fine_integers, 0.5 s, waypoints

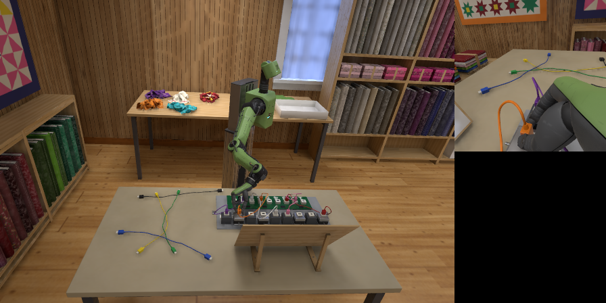R 423 -774 918, 38 -47 -79, -73 -69 6, 4, tips 17 34 124, 16 60 125, 7 45 63, -10 43 56. Base. Camera 967 -1671 1801, -51 72 -47, 79 61 6
42254,-77450,91802,25057,-10509,8151,352,1725,3371,12409,1601,5972,12511,676,4475,6275,-996,4293,5642,0,0,0

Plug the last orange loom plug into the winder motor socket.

42279,-77495,91262,25082,-10760,8045,0,1819,5099,11750,1850,4294,11814,672,4483,6276,-990,4208,5605,22,0,2
